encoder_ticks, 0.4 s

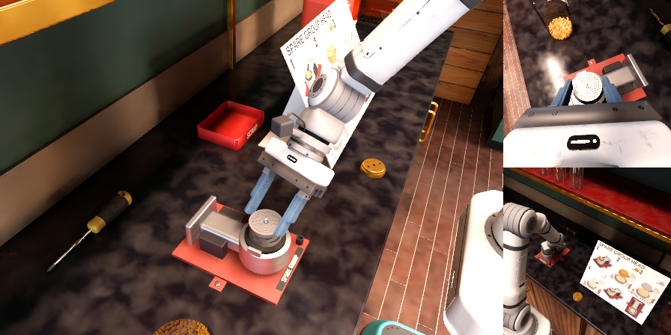R joints -15 18 128 77 34 57, 488 244 1032, 20 62 -76, 95 -31 0, 56. Torso joints 547. Base. Camera 319 640 1506, 34 -68 -65, -88 -47 2
1873,2250,3506,2920,2436,2695,56,547,0,0,2048

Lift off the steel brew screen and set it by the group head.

1934,2171,3576,2870,2471,2693,46,547,0,0,2048
